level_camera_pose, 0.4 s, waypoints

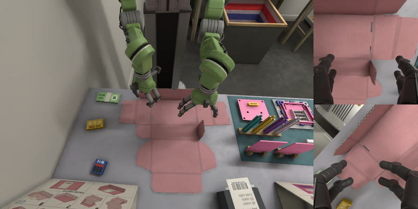R -57 565 404, 0 100 0, 71 0 -71, 66, tips 18 -47 147, 18 35 137, -18 34 135, -18 -34 136. L 166 565 334, -1 100 0, 100 1 -2, 126, tips 18 71 147, 18 -74 147, -18 -75 147, -18 74 147. Base. Camera 661, -1 84 55, 100 1 0
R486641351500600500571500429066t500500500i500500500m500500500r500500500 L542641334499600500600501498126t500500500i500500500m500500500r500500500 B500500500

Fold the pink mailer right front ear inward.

R483642360500600500533500406042t500518485i500494494m500495496r500506494 L540644336500600500600500498126t500503499i500501500r500499500
